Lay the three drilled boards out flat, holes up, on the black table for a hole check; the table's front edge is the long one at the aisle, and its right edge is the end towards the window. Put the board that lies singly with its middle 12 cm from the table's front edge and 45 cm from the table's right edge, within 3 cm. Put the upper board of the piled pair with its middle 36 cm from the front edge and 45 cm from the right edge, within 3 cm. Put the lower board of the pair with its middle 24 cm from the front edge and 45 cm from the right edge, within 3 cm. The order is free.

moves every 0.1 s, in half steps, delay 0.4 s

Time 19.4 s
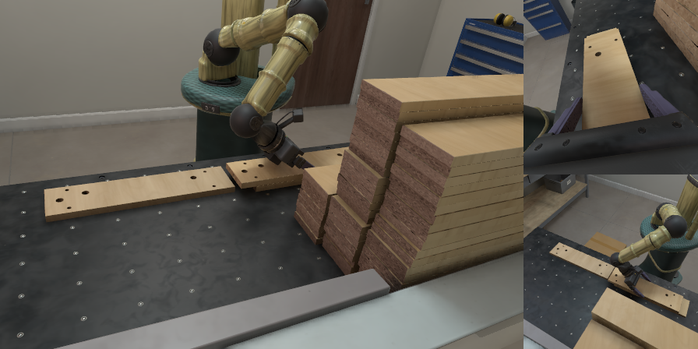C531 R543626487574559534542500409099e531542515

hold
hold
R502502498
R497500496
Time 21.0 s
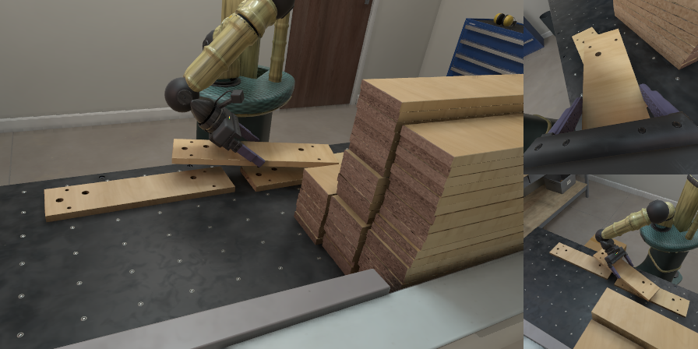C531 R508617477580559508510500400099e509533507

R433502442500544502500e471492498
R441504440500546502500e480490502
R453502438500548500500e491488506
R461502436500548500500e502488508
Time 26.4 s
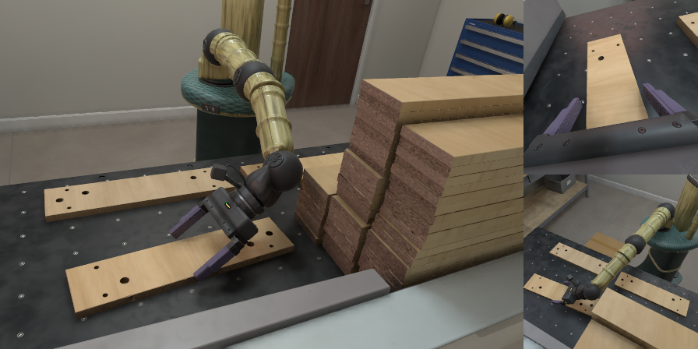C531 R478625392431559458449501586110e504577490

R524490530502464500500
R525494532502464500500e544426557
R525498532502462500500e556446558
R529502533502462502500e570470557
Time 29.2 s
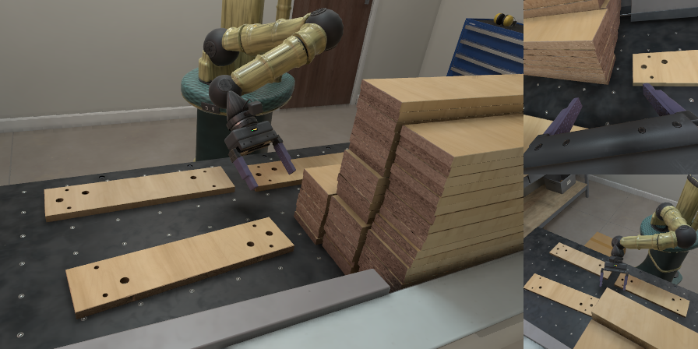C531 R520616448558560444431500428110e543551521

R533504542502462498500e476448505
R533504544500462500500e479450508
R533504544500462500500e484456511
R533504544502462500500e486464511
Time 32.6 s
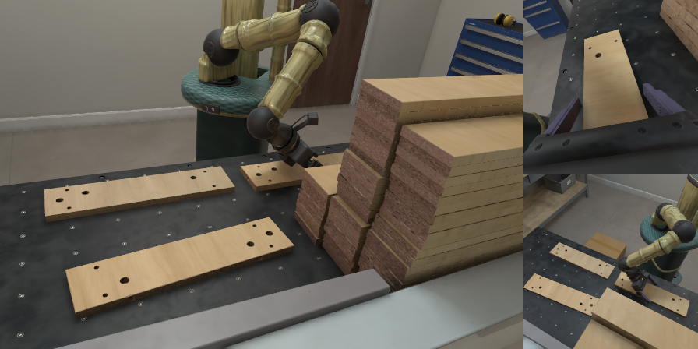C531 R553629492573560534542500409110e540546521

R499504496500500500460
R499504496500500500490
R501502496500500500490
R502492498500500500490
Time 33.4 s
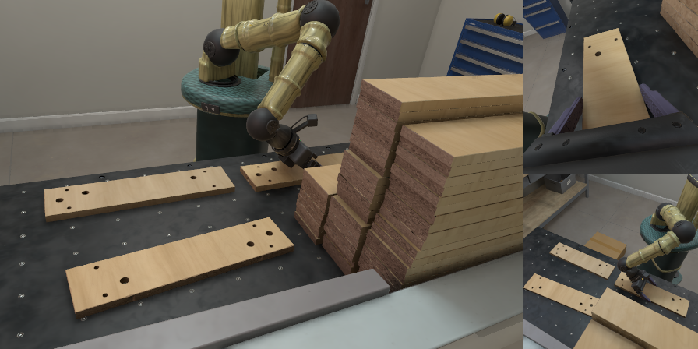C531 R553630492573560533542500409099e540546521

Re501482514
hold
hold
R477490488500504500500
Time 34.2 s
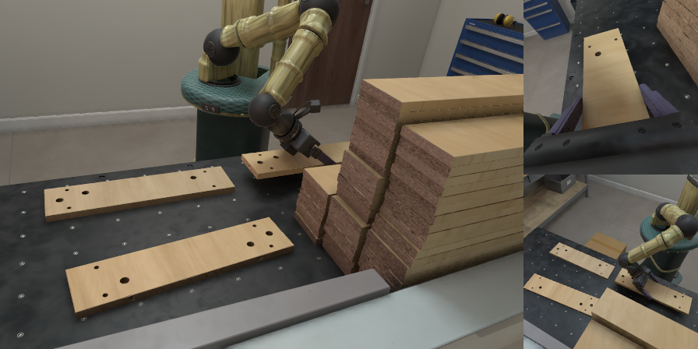C531 R553621492573560533542500409099e539540524

R397498461502520500500
R397500461502522500500e424480466
R394502460500524500500e420480469
R398502457500526500500
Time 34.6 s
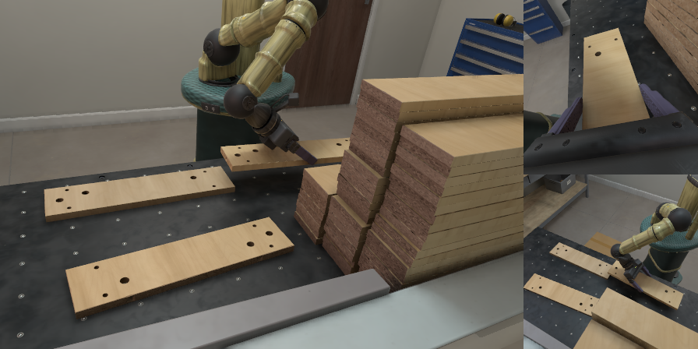C531 R537617486576560526533499405099e529535518

R402502456500528502500
R401502454500532502500e443500479
R403502454500536500500
R413502452500540500500
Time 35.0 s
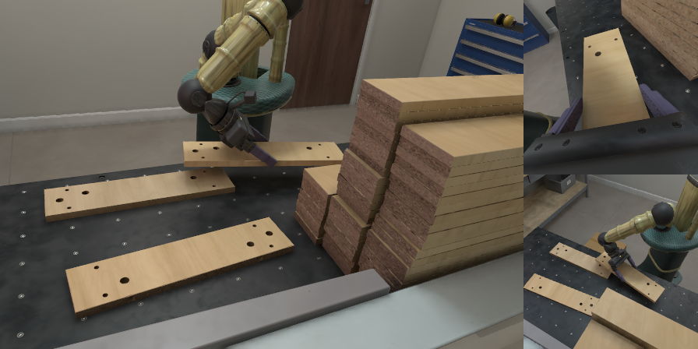C531 R514617478579560513517500401099e512534508

R421502450500544502500
R431502452500546502500e473492499
R442502452500546500500
R452504454500548500500
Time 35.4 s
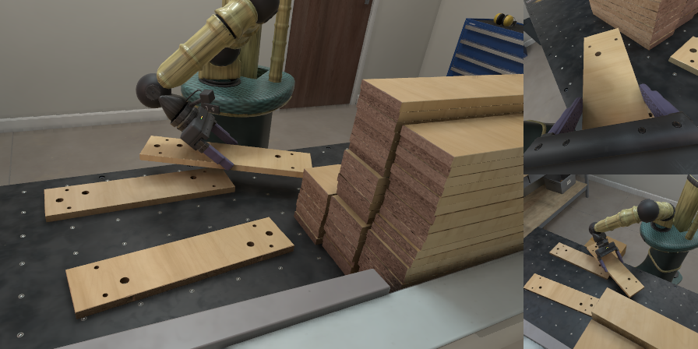C531 R494617471580560497496500400099e499536502

R461502457500548502500
R469502457500548502500e519480515
R473502458500550502500e528482517
R480502459500550502500e532480520
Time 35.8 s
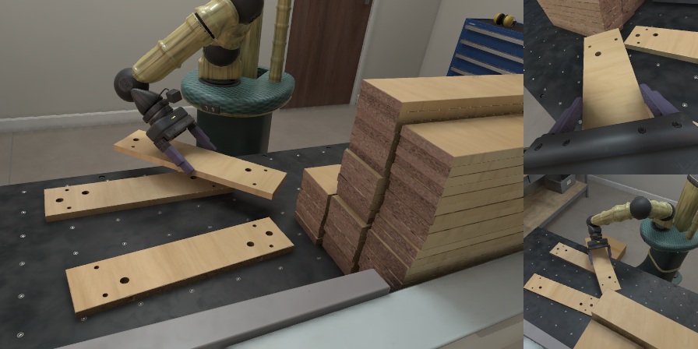C531 R476617459573560468459501409099e491536500

R482500463498548502500e537478523
R487500464498548502500e542480524
R489502463500548500500e544482526
R491502463500548500500e551484529
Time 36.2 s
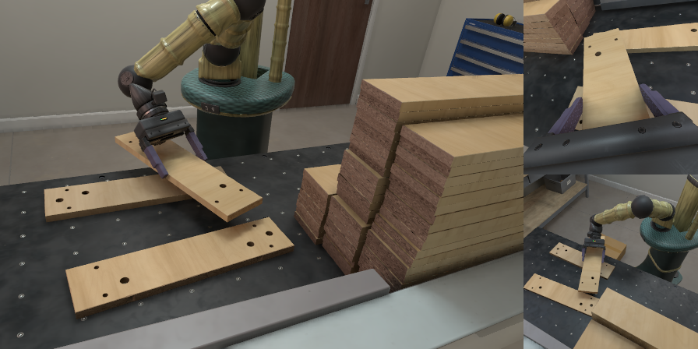C531 R469617451559560446432501427099e493534502

R491502467500550502500
R493500467500550502500
R496500468500548502500e567504530
R495500466498548502500e571512529
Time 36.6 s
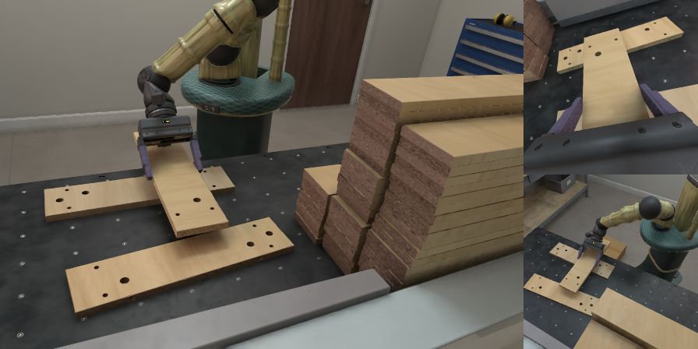C531 R464617442531560426408501462099e502532505

R498500468498548502500
R498500470498548502500
R500500471500548502500e550514525
R502502471500548502500e549522521
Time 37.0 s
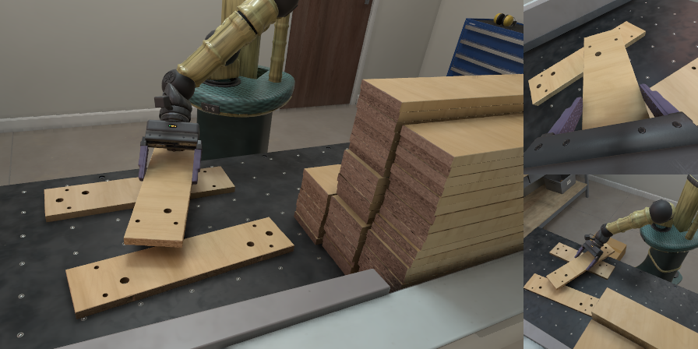C531 R462617436501561421400501499099e514533510

R502502471498548502500e535520513
R503506473498548500500e513510504
R505508473498548500500e491498494
R505510473498546502500e475496485
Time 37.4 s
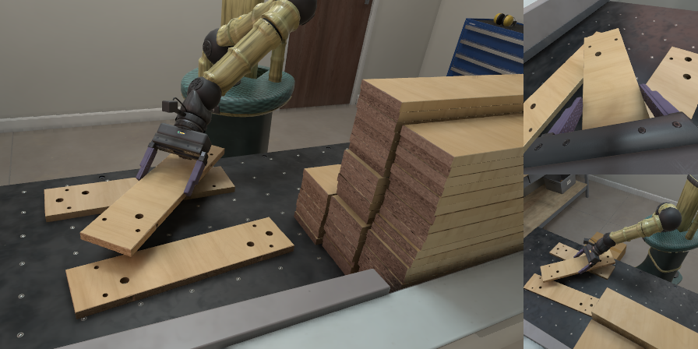C531 R461617430472561426407500536099e525537513

R505516475500542502500e465500476
R504516477498536502500e464506474
R504520481498532500500e471514475
R506530487500524500500e481522477
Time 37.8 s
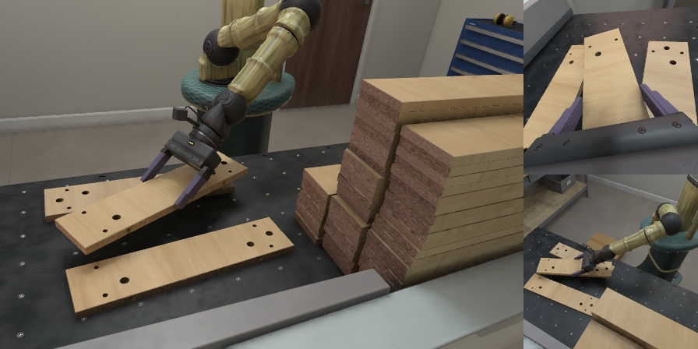C531 R461618424446561442427501569099e526540512

R504536489500516500500e491522483
R503538493
R503532495500502500500
R502522498
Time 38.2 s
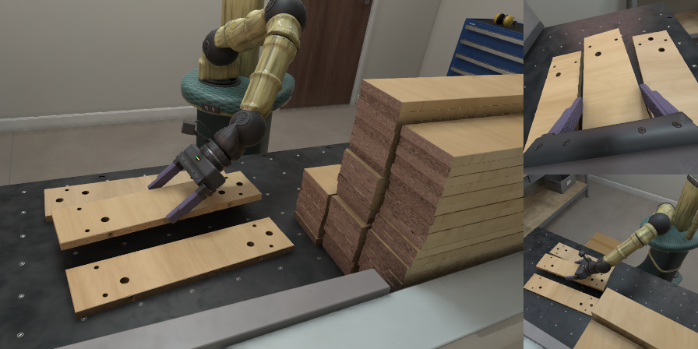C531 R461622420431561461451501587099e517544504

R502514498500502502511
R502508498
hold
hold
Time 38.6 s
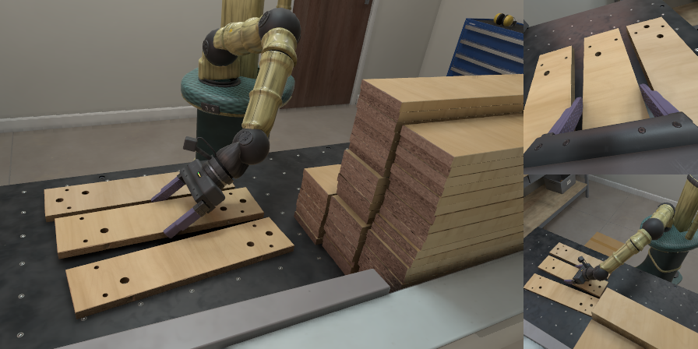C531 R461629419428561466458501591099e515551500

hold
R501504496
hold
hold
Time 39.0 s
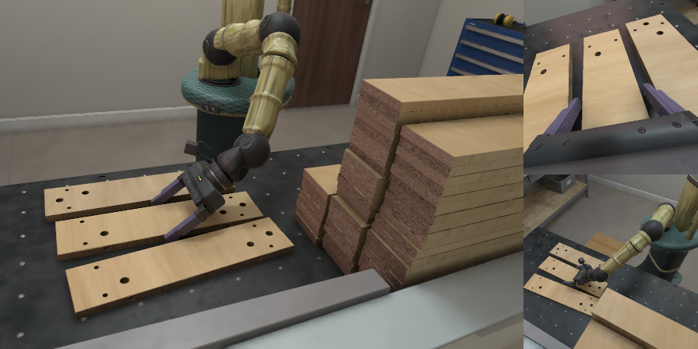C531 R461630419428560467459501591110e515552500

hold
R501480496
R504452497
R504426501
R508414509
R516412521
R523422536e520420561
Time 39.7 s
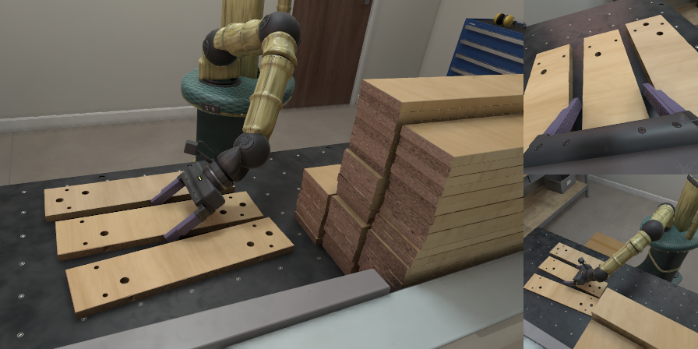C531 R461629419427560467459500591110e515551500

R531448553
R535478564
R532496557
R525500542
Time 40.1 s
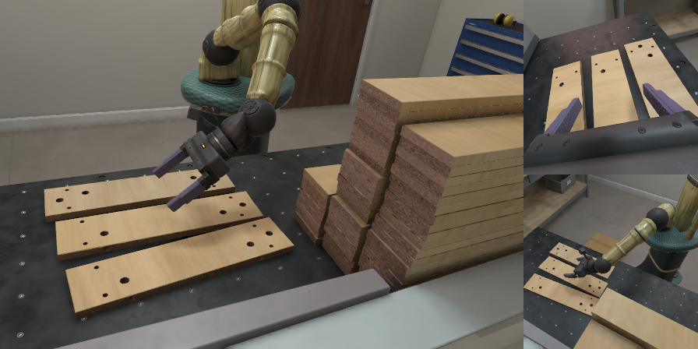C531 R463610422428560467459501591110e513537507

R514502522
hold
hold
hold
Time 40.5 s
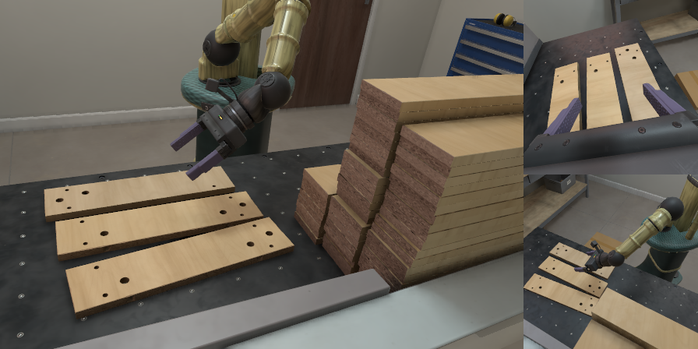C531 R470603435428560466458501591110e520527518

hold
hold
hold
hold
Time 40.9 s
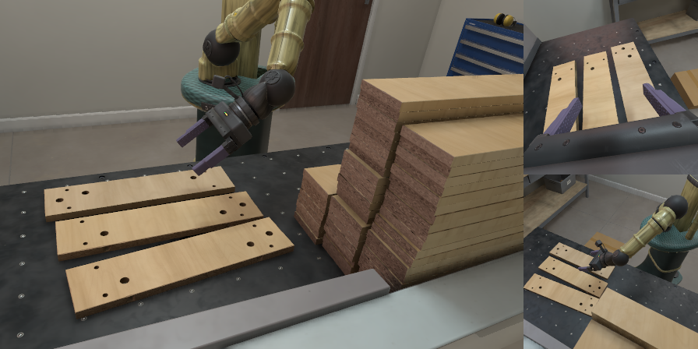C531 R471603438428560467459501591110e521525520

hold
hold
hold
hold
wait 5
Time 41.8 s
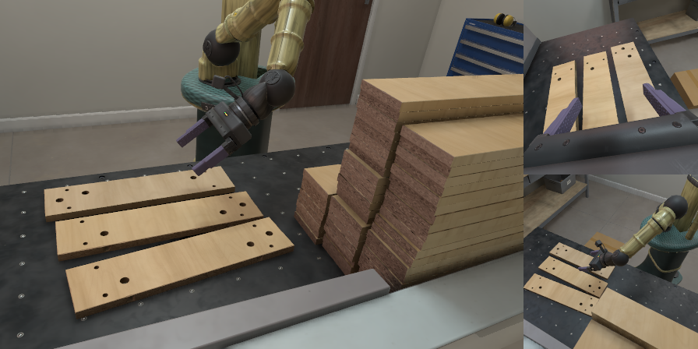C531 R471603438428561467459501591110e521525520

hold
hold
hold
hold
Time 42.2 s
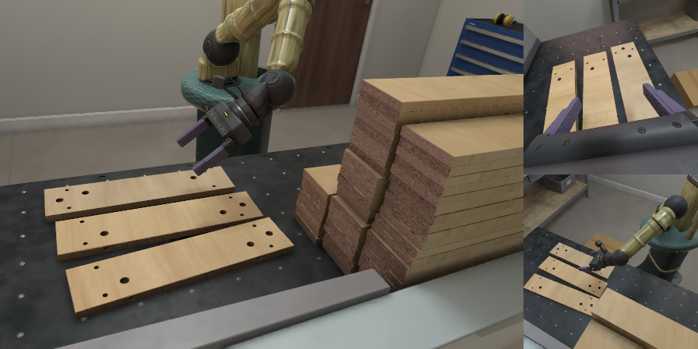C531 R471603438428561467459501591110e521525520

done
